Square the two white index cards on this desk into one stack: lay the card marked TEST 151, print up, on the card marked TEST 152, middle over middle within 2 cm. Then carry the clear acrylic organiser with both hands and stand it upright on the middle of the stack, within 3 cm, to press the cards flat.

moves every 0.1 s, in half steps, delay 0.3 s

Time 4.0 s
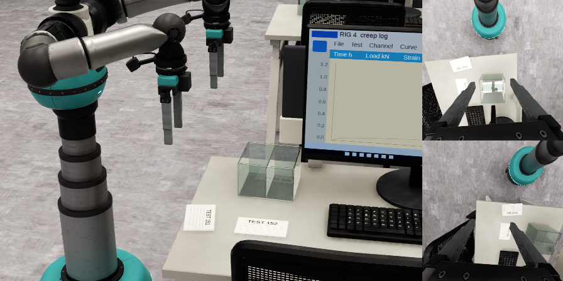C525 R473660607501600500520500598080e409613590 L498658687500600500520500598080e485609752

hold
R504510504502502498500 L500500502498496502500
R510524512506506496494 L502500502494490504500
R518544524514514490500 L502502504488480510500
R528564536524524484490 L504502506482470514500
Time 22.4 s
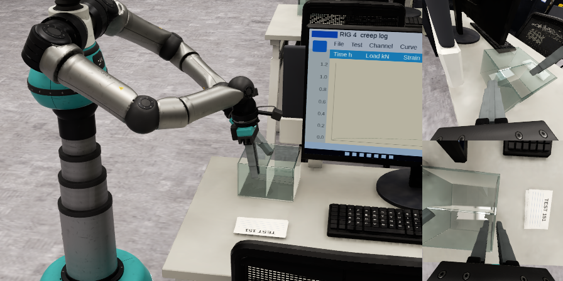C525 R523715661517599496475500403014e454657630 L536715696554550433438470428000e463664786

L496500488
L496500486
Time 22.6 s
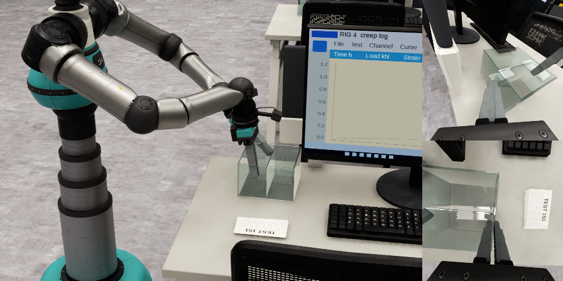C525 R523715660517599495475500403004e454657630 L535715696554550433438470427000e462665786

hold
hold
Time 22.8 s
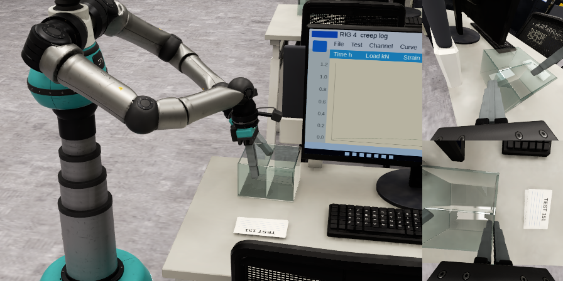C525 R522715660516599495475499403004e454657629 L535715696555551433438471427000e462666786

L494500488
hold
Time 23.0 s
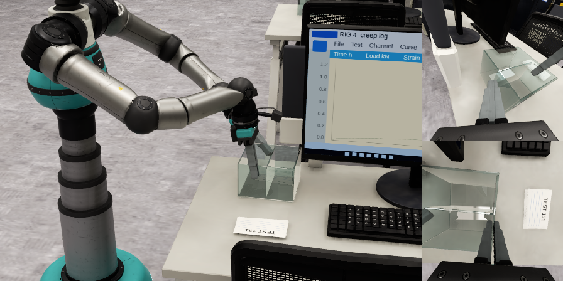C525 R522715660516599495474499403004e454657629 L535715695555551433438471427000e462666785

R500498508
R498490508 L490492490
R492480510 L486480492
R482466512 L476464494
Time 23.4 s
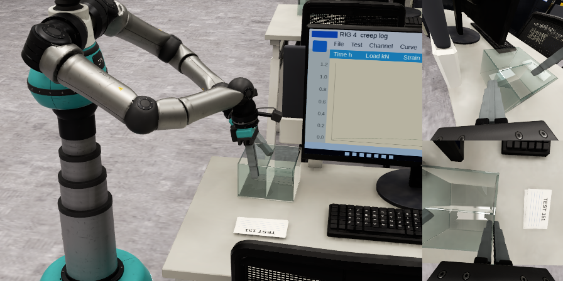C525 R522715660516599495474499403004e454657629 L535715695555551434438471427000e462666785

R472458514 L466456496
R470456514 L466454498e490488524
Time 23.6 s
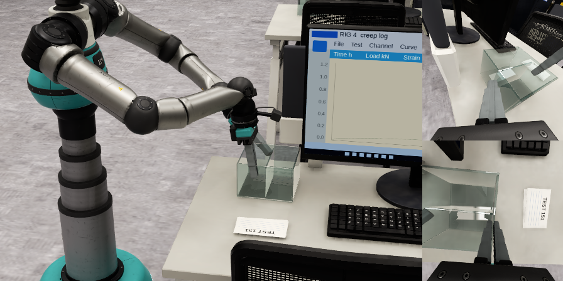C525 R521714660516599495474499403004e454657629 L534714695555551434438471427000e461666786

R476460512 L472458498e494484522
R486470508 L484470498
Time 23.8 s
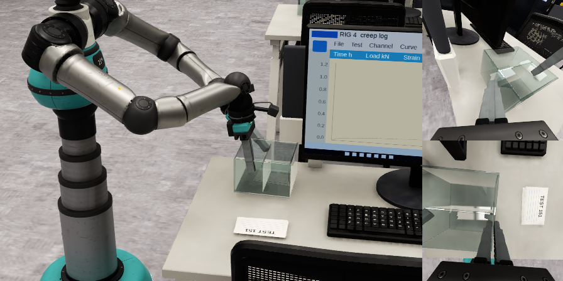C525 R519711661516599495474499403007e453656627 L532711696555551434438471427000e460666788

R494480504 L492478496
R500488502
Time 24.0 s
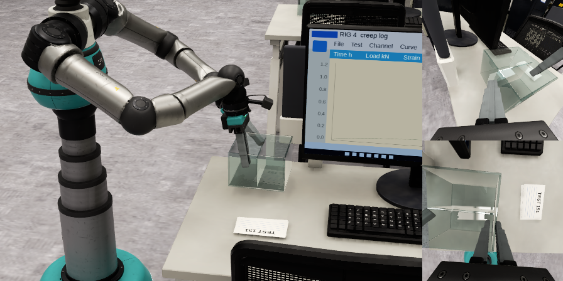C525 R516706662517598495475499403013e452656625 L529707696554551433438471427000e459665790

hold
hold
